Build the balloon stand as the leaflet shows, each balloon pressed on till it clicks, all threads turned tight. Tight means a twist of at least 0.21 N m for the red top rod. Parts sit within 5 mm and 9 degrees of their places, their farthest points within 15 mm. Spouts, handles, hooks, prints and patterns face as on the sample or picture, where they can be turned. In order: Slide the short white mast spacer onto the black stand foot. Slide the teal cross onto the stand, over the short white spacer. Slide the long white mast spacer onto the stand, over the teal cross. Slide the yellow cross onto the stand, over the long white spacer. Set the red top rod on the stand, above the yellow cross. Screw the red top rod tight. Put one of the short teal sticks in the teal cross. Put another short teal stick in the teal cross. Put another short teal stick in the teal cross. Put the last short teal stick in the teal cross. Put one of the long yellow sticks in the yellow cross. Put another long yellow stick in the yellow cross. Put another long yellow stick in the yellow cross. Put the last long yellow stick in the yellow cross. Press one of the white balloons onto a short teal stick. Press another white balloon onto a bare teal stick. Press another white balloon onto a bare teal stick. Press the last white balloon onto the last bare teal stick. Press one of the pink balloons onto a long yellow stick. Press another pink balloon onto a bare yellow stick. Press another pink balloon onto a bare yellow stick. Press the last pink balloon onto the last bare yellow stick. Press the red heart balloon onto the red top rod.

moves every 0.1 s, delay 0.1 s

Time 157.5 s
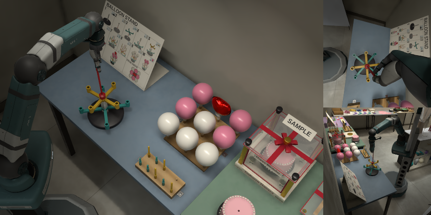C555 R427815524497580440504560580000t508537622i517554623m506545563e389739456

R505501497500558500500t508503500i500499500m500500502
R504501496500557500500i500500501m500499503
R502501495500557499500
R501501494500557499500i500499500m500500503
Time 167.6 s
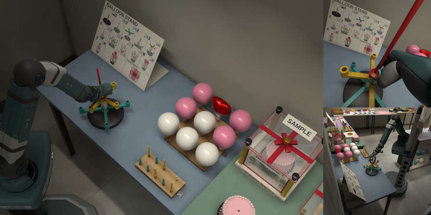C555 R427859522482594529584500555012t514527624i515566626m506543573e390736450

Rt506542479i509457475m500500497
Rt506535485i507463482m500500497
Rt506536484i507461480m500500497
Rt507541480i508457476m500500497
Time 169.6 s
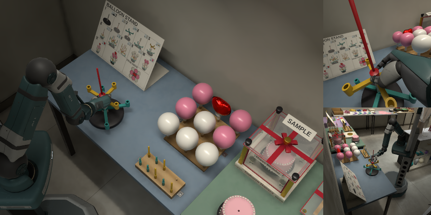C555 R426860522487556582599500516010t514532623i515568625m506545563e398747461

R502500499504502501500
hold
hold
Rt505525490i505469488
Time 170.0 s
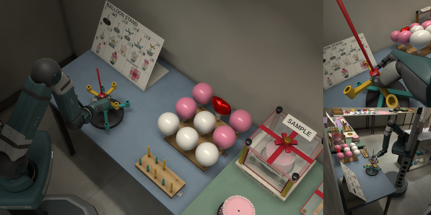C555 R426860522488551585599500514009t514532623i515568625m506545563e398749462

R503499500497500499500t501500500i500499500
R503498501488496498500t500498500i498503500
R503496503480492496500t499497500i498505500
R502496503476489494500t500492500i499507500m500499503
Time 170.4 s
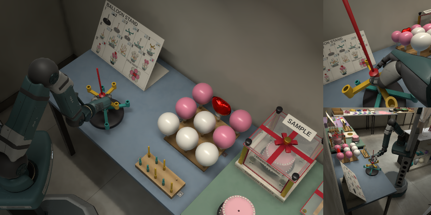C555 R427860522485564575598500519015t514527624i516570626m506545563e396743458

R502496503476487494500t500492500i499504500m500500506
R501496503478486493500t501494501i499500500m500500506
R500496503479484492500t501498501m500500506
R500497504480482491500t501501501i500498500m500499505
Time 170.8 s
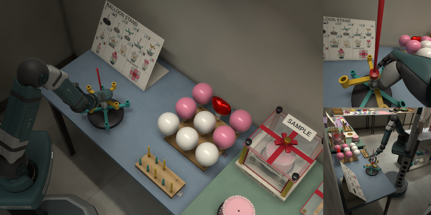C555 R427859522480586546592500540024t515520624i515573626m506544570e391736451

R500498503483483492500
R500499502490489495500t500501500m500500502
Rm500500502
hold
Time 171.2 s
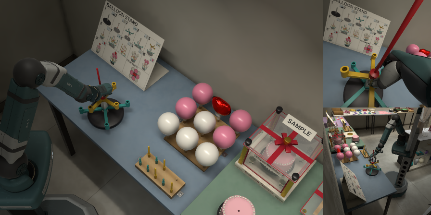C555 R427859522481594528584500555022t515521625i515573626m506543573e390735450

hold
Rt500511500i500489500
Rt501514497i502486497m500500499
Rt500504500i500495500m500501500
Rt501511497i502487496m500500499
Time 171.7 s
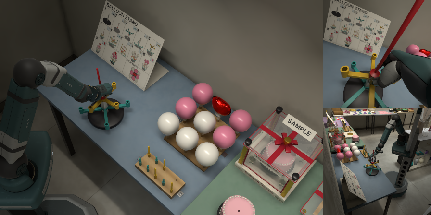C555 R427859522481594529584500554012t515528624i516566625m506543574e390736450

Rt503531488i505468487m500500497
Rt506547474i509454472
Rt507549470i510452468m500500497
Rt507549470m500500497
Rt507548471i511452468m500500497
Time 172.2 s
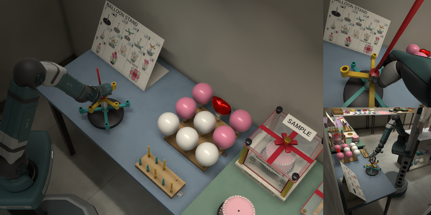C555 R427859522481594529584500554009t516530624i515566625m506543570e390736450

Rm500500497
Rt506547472m500500497
hold
Rm500500497
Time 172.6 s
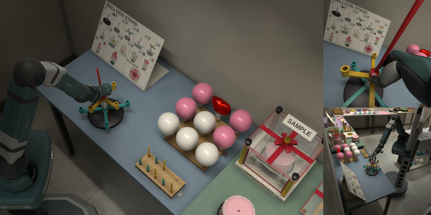C555 R427859522481594529584500555009t516531624i515566625m506543566e390736450

R501499500501501500500
R501499499505505503500
R501500499509510505500m500501499
R501500498511513506500
R501501497513513507500
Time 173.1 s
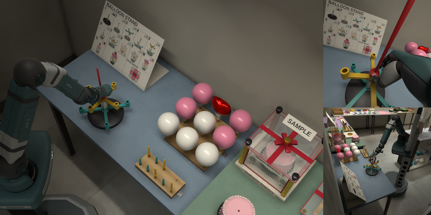C555 R426859522480589541590500544009t513531623i515566625m507544563e391736451

R501501497514512506500
R502501496514511505500
R502502496515511505500
R502503496516511505500t512545473i511449467m500501499
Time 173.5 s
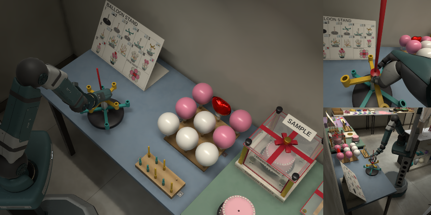C555 R426859522481579559595500531008t511532623i515567625m507544563e392738453

R503503496517510504500
R503503496518509503500
R503503496518508503500
R503503497517507503500
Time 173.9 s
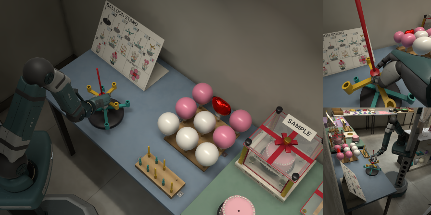C555 R426860522485561578598500518008t511533623i516568625m506545562e396745459

R503502497511504501500
R503501498505502500500
hold
Rt512543474i511448467
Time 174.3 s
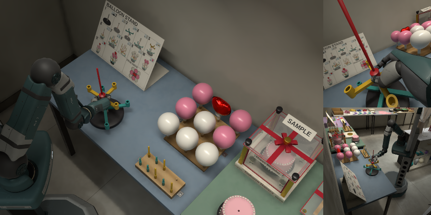C555 R426860522488550585599500514008t511533622i516568625m506545562e398749462

Rt510534484i508457479
Rt503513496i502484496
Rt500499500i500501500
Rt500498500i500504500
Rt500496500i500505500
Rt502488501i500509500m500499505
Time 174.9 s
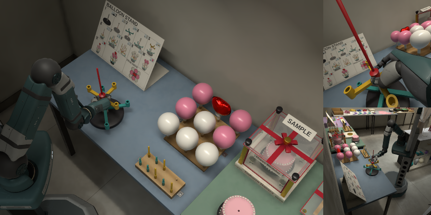C555 R426860522488550586599500514014t511529623i515571626m506545562e398749462

Rt504488501i500504500m500498507
Ri500500499m500498507
Rt502498501i500497500m500500506
Rt500501500m500500505
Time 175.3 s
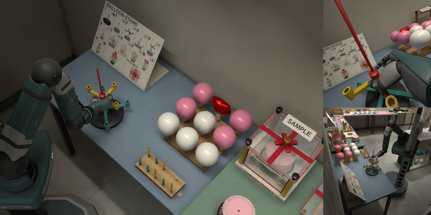C555 R427860521488550586599500513026t515518624i516575625m506543570e399749462

Rt500502500
hold
hold
R500494500
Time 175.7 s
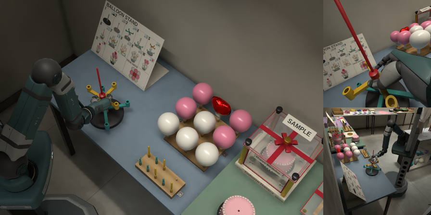C555 R427860521488550586599500513024t515519624i516574626m506543574e399749462

R500488500
R500487499
R500490500
hold
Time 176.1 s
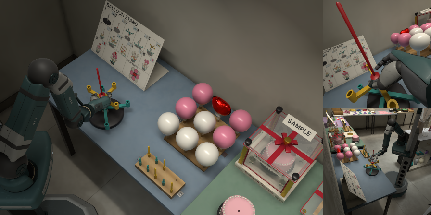C555 R427855521488550586599500513024t515519624i516574626m506543574e397745459

R500499500
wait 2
Rt500499500i500502500m500500501
Rt500493501i500510501m499501512
Rt500482501i503521501m498511532
Rt500474499i505523499m498540546
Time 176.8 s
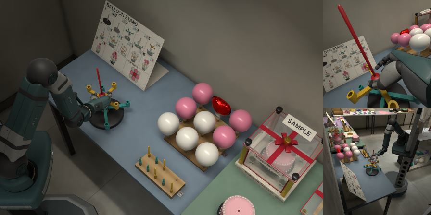C555 R427855521488550586599500513032t515515625i516581627m506543582e397745459

Rt500476497i505521497m498559536
Rt500485498m500544517
Rm500525502
Rm500511500
